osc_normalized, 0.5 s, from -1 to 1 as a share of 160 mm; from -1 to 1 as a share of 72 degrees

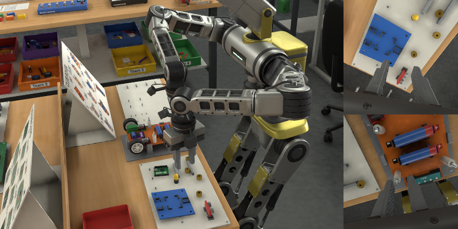R 363 33 94, 0 0 -100, -18 -98 0, 23. L 438 320 148, 1 0 -100, -98 -20 -1, 38. Base. Camera 769 1293 948, -25 -81 -53, -95 32 -5

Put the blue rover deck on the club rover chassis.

[0.026, -0.646, 0.219, 0.000, 0.000, 0.000, 0.58, 0.008, 0.025, -0.050, -0.017, -0.013, 0.587, 0.31, 0.000, 0.000, 0.000]
